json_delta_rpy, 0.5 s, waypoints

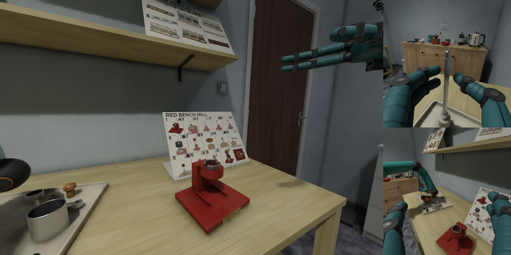R 489 -193 385, 11 99 -7, 99 -10 6, 126, tips 0 -75 146, 12 74 147, -12 74 147. L 255 604 122, -73 68 -4, 68 73 0, 20, tips 0 19 146, 12 -18 147, -12 -18 147. Base. Camera 200 9 275, 99 9 -14, 9 -100 0

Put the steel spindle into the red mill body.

{"left": {"position": {"x": -0.1, "y": 0.3, "z": 0.0}, "grip": 0.01, "thumb": {"thumb_x": 0.0, "thumb_y": -9.6, "thumb_z": 0.0}, "index": {"index_x": 0.0, "index_y": 9.3, "index_z": 0.1}, "middle": {"middle_x": 0.0, "middle_y": 10.3, "middle_z": 0.1}}}
